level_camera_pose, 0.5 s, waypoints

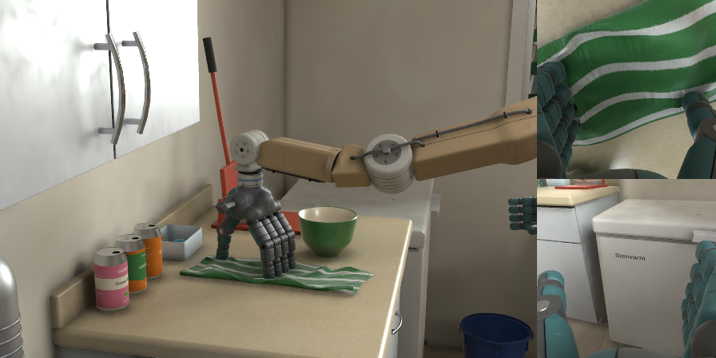R 823 671 2231, -99 13 2, 2 2 100, 156, tips 0 -96 181, 43 93 184, 14 93 184, -14 93 184, -43 93 184. L -42 579 1630, 0 100 0, -81 0 59, 144, tips 0 86 181, 43 -83 184, 14 -83 184, -14 -83 184, -43 -83 184. Camera 1521, 0 23 97, 100 0 0
R706668808401513502502502600156t500500500i500500500m500500500r500500500l500500500 L490645657500600500419500559144t500500500i500500500m500500500r500500500l500500500

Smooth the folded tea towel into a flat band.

L490645658500600500419500559143t500499501
